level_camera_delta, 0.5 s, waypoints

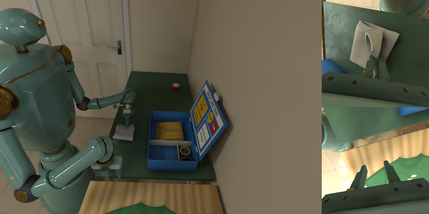R -170 691 419, 9 99 9, 100 -9 -3, 45. L -184 797 845, -1 86 -51, -5 51 86, 9. Base. Camera 1597, 3 59 80, 100 -5 0

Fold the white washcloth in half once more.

L500503503499493504495
